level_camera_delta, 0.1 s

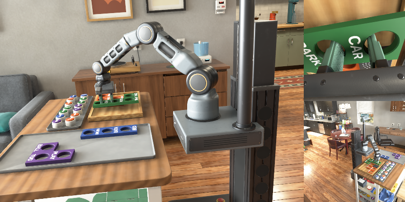R -269 431 1460, 3 100 0, -100 3 -8, 42. Base. Camera 1291, -2 29 96, 100 7 0

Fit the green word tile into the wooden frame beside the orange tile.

R500503499500500500492 B500500500
